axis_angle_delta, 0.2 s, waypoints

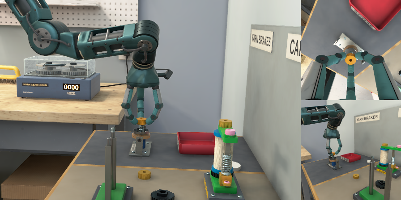R 474 -187 92, 0 0 -100, -26 -97 0, 28, tips 0 -23 152, 19 11 152, -19 11 152. Camera 105 -1197 365, 36 91 -20, 93 -36 3

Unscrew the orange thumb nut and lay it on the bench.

position: 0.0 0.0 0.0; rotation: 0.00 0.00 -1.00 20.4; gripper: 3.2; thumb: 0.0 -0.2 0.0; index: 0.2 0.1 -0.1; middle: -0.1 0.1 0.0
